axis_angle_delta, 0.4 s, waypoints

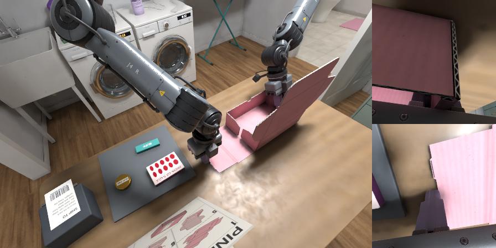R 404 -251 879, 0 -1 -100, -4 100 -1, 0. L 380 136 882, 48 3 -88, -6 100 0, 13. Base. Camera 658 -411 1418, -60 26 -76, 49 87 -9

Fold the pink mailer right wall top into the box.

right position: 0.0 -0.3 0.7; rotation: 0.99 -0.04 0.13 0.4
left position: -0.1 0.0 -0.5; rotation: 0.05 -1.00 -0.02 1.4; gripper: 0.0
base: 0.0 0.0 0.0
